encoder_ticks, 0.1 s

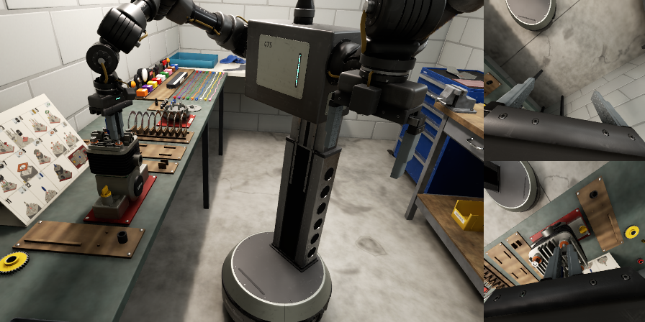R joints 115 3 -133 69 -59 38 -143, 634 -131 1079, 0 0 -100, 87 49 0, 12. L joints -20 135 20 103 -72 39 126, 439 485 1226, 0 0 -100, 0 100 0, 110. Torso joints 795. Base. Camera 866 689 1442, -57 -66 -49, -77 63 5
3360,2080,533,2829,1380,2484,423,12,1823,3588,2276,3222,1230,2494,3480,110,795,0,0,2048

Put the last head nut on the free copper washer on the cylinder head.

3360,2082,534,2831,1380,2483,424,0,1823,3588,2276,3222,1230,2494,3480,110,795,0,0,2048
